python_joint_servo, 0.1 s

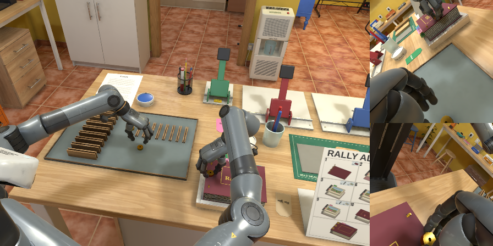R joints 75 33 -55 55 112 -101 -95, 617 -104 92, 0 0 -100, -68 73 0, 17, tips 17 28 124, 25 62 125, 6 62 125, -13 40 66. L joints 49 58 -40 87 94 -68 -38, 639 228 68, 0 2 -100, -41 91 2, 36, tips 16 -21 124, 26 -73 125, 6 -73 125, -13 -40 66. Torso joints 554. Base. Camera 12 -329 870, 66 37 -65, 50 -86 3
right.servo_j([1.310, 0.582, -0.959, 0.954, 1.949, -1.766, -1.653])
right.gripper.move(0.017)
right.move_thumb(0.017, 0.028, 0.124)
right.move_index(0.025, 0.062, 0.125)
right.move_middle(0.006, 0.062, 0.125)
right.move_ring(-0.013, 0.040, 0.066)
left.servo_j([0.855, 1.017, -0.693, 1.524, 1.640, -1.189, -0.655])
left.gripper.move(0.036)
left.move_thumb(0.016, -0.021, 0.124)
left.move_index(0.026, -0.073, 0.125)
left.move_middle(0.006, -0.073, 0.125)
left.move_ring(-0.013, -0.040, 0.066)
torso.move(0.554)
base.move(0.000, 0.000, 0.000)

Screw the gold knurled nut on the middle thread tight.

right.servo_j([1.197, 0.789, -0.951, 1.289, 1.955, -1.435, -1.184])
right.gripper.move(0.001)
right.move_thumb(0.017, 0.040, 0.121)
right.move_index(0.025, 0.056, 0.123)
right.move_middle(0.006, 0.055, 0.122)
right.move_ring(-0.013, 0.040, 0.063)
left.servo_j([0.854, 1.017, -0.694, 1.523, 1.640, -1.188, -0.656])
left.move_thumb(0.017, -0.021, 0.124)
left.move_ring(-0.013, -0.041, 0.066)
